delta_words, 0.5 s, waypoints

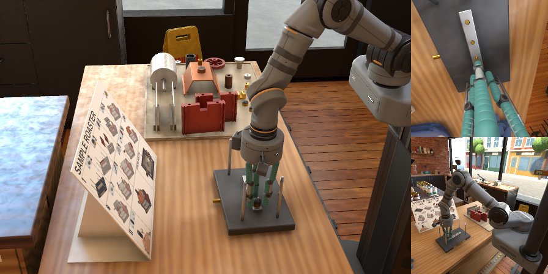R 147 820 982, 1 100 0, 79 0 62, 29. Base. Camera 877, 1 54 84, 100 -2 0

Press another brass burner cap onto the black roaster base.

R up 94 away 17 B500500500
